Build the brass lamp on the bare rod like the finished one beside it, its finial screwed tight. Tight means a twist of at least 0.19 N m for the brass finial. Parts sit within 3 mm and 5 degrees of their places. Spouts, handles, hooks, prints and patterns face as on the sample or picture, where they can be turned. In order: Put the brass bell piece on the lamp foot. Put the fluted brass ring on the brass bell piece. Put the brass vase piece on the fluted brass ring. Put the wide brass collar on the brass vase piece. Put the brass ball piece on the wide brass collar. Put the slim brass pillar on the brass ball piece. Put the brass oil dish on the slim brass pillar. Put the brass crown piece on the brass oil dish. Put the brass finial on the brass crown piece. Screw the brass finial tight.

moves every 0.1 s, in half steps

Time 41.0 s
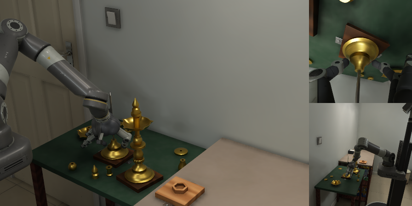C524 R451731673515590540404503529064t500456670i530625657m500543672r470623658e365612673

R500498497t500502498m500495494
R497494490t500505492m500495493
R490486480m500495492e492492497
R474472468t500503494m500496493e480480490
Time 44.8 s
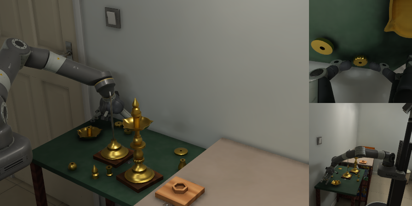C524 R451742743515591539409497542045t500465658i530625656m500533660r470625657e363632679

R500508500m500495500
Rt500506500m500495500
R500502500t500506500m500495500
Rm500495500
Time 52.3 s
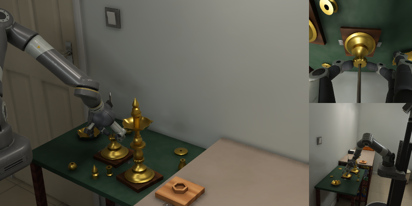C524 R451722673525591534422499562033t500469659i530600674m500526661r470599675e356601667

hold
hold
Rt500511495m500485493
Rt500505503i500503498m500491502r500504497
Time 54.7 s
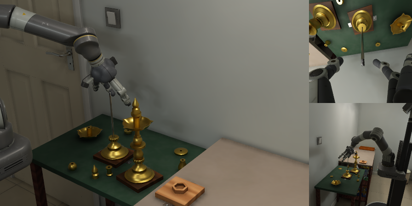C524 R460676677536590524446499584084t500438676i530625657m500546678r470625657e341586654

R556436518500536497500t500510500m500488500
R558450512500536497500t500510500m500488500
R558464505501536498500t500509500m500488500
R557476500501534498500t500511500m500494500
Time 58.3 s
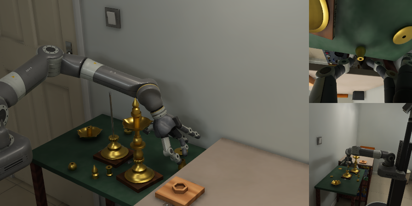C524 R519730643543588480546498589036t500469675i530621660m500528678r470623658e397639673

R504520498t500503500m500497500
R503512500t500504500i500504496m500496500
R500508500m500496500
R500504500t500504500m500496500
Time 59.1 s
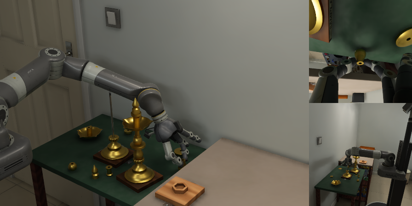C524 R520733642543588480545498589021t500476675i530620661m500520678r470623658e398641673

Rt500504500m500496500
Rt500501500m500499500
Rt500503499i500504497m500493498r500500499
Rt500509497i500500499m500485494r500497503
R500498500t500513495i500496503m500479491r500493506
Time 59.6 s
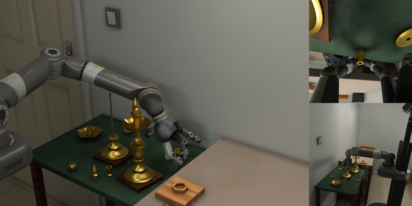C524 R520733642543588480545498589016t500478675i530621660m500517678r470620661e398641673

R500494500i500492506r500492506
R499484502t500514495i500492506m500479491r500491506
R496474505i500492506r500493505
R492456514500498500500i500492505r500492505
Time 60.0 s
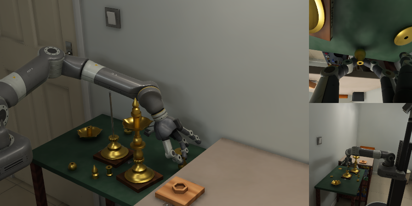C524 R520730643543588480545498589014t500479675i530612667m500517677r470611668e397639673

R484436525500494500500i500492505r500492505
R476422537500490500500i500492505
R471416540500488500500i500492505r500494503
R468414544500486500500e450454504
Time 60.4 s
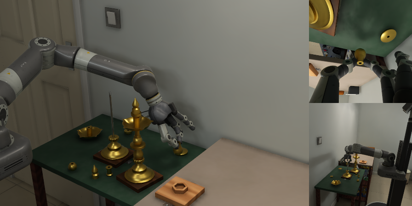C524 R515714650544588484539497592014t500479675i530602673m500517677r470603673e389629674

R463414540499484502500i500497501r500496502
R459414539499482502500r500496502
R456414537500482500500
R451416534500480500500i500497501r500497501
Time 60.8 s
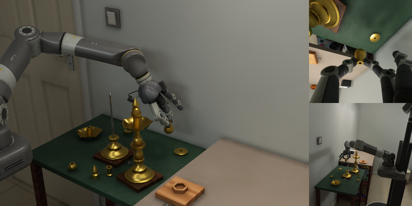C524 R506696659546588490526498597014t500479675i530599674m500517677r470598675e377617674

R448418531500478500500
R444420529499478502500i500496502r500497501
R441422526499476502500
R436424523500474500500
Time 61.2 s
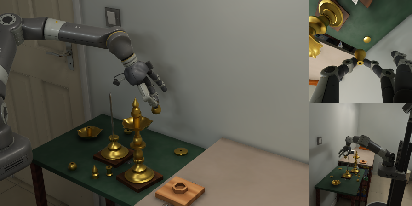C524 R494678666547588498508498600014t500479675i530595676m500517677r470595676e363605669

R431426519500474500500e430452471
R427430516500472500500
R423436514499470502500
R419442510499470502500
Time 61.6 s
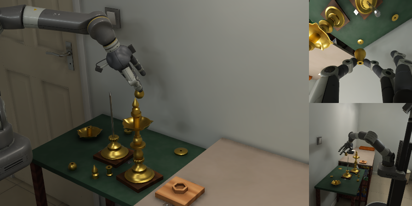C524 R477663670546588508486498599014t500479675i530594677m500517677r470594676e347594661

R414448509500470500500
R415458508500470500500
R419466506499472502500
R433478503499476502500
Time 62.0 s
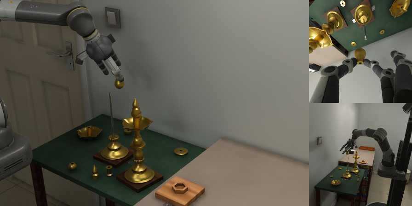C524 R459654672543588519464498593014t500479675i530594677m500517677r470594676e331586650

R450488504500482500500
R470496503500490500500
R484500501499496502500
R494500501
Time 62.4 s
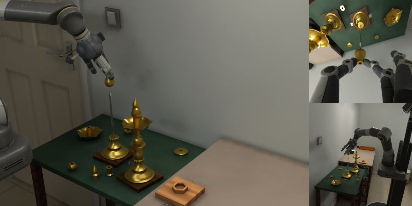C524 R451652672541588523455498589014t500479675i530594677m500517677r470594676e325585645

R497498500
hold
hold
hold
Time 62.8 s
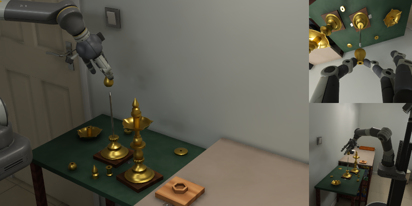C524 R451652672541588522455498589014t500479675i530594677m500517677r470594676e324585645

R500508497
R500520497502500501500
R501524498
R501524498503500500500
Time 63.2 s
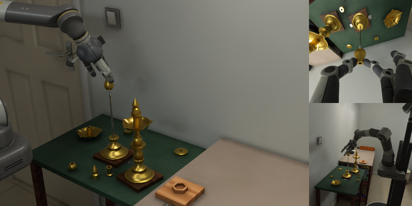C524 R451656672541589523455497589014t500479675i530594677m500517677r470594676e325585645

R498522499
R498522499
R500534500
R500550500
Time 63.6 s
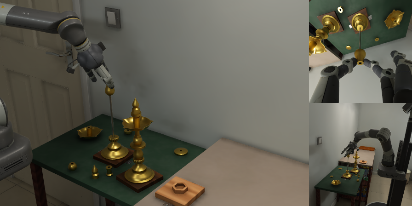C524 R451663672541588524455497589014t500479675i530594677m500517677r470594676e326586647

R500566500
R498578499
R498582499
R500582500e520520527
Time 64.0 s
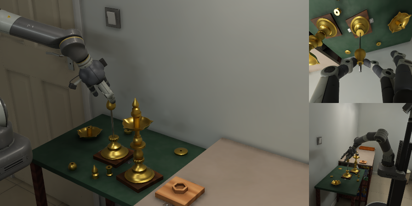C524 R451680672541588524455497589014t500479675i530594677m500517677r470594676e329588651

R500582500e522524531
R498582499e523524529
R498580499e527524527
R498574499e523528529
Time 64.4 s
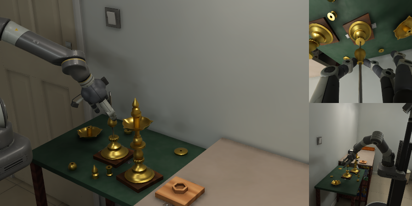C524 R451699672541588523455497589014t500479675i530594677m500517677r470594676e334594658

R498556499e518526523
R500536497
R498520499
R500510500
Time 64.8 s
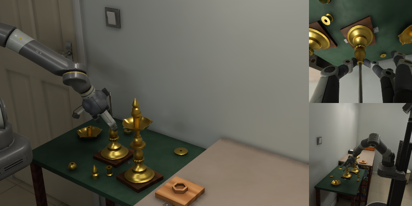C524 R451708672541588524455497589014t500479675i530594677m500517677r470594676e337599662

hold
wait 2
R500500500t500513495m500481492
Rt500502501i500505497m500492498r500505498
Rt500476508i500515492m500519506r500515492
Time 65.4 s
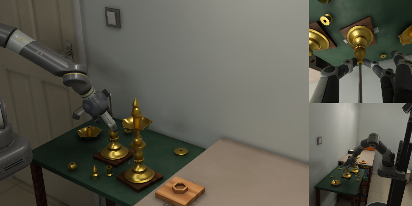C524 R451709672541588524455497589015t500479676i530595676m500517678r470595676e337599662

Rt500449507i500517491m500555506r500520488
Rt500437500i500521487m500566501r500520487
Rt500450495i500516489m500544497r500518487
Rt500469492m500528493r500511492
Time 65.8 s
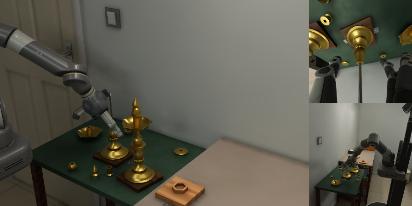C524 R451709672541588524455497589131t500422681i530618663m500577683r470619662e337599662

Ri500506494r500506495
Rt500493497
R498498499t500501499m500498499r500501499
R492494497t500510499m500489499
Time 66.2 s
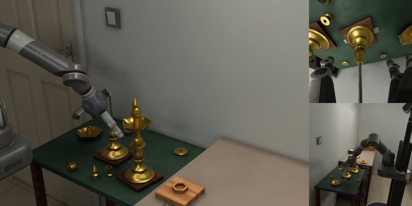C524 R451709672541588524455497589152t500409677i530624657m500589679r470625657e337599662

R488484493
R486462492500498500500t500509499m500490499
R489442495499496502500t500508499m500489500e476468468
R509426501498494503500t500507499m500488500e492470474
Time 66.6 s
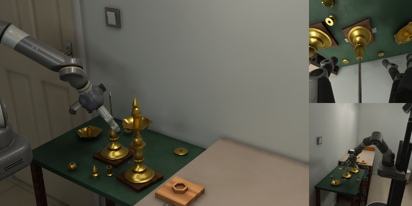C524 R448701671540588524454497589129t500422676i530624657m500574678r470625657e333594657

R532416514496492502500t500507499m500488500
R552418520496490502500t500507500m500488500
R565428523498486503500t500507500m500488500
R578442525496482505500t500508500m500488500
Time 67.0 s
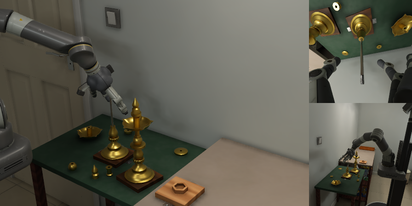C524 R458683675536590525447498584106t500430676i530624657m500559678r470625657e340587654

R587456526494478505500t500509500m500488500e593496518
R591480521494476505500t500509500m500488495e602514527
R591504517494474505500t500509500m500488490e613520525
R591530511494472505500t500510500m500494493e617526519
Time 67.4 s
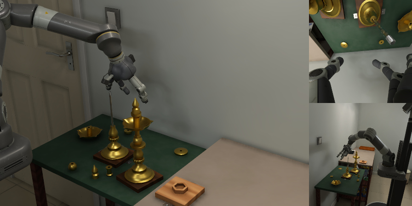C524 R477678680527593526432499573080t500439676i530624657m500543673r470625657e363589659

R586548504494472505500t500510500m500496494e617534513
R577564499495474504500t500510500e606542510
R570572496496476505500t500511493m500499498e599550507
R564578494496478505500t500511490
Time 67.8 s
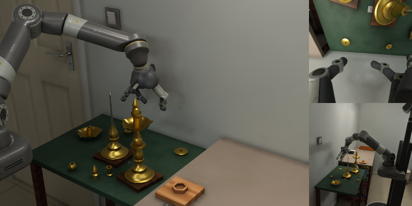C524 R495691680517595525419499558065t500451675i530624657m500539667r470625657e388599662

R560582492498482503500t500506500i500499502m500492497r500498502
R557582490496484502500t500499501i500501500m500501500r500499500
R554584490496484502500t500502496m500501500
R553586492499484502500t500509496i500496503m500492498r500498501
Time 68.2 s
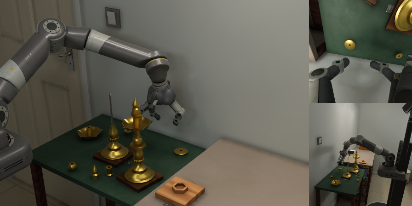C524 R508710678511597524411498546057t500457671i530625656m500537667r470621660e406612661

R551586490499486502500t500500497i500499500m500502501r500503497
R546582491497490500500t500499497i500501499m500503501
R538576495497492500500i500503497r500505496
R526560499500494500500r500505496
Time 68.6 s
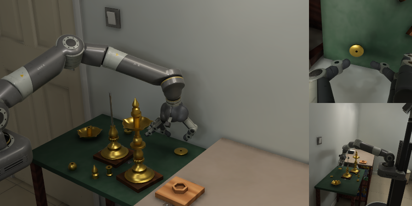C524 R518728676506597522407497538055t500460666i530621661m500538667r470620661e421627657

R517542497501496498500i500505496r500505496
R507526500i500505496r500503497
R502514501
R502506501i500503497r500502498
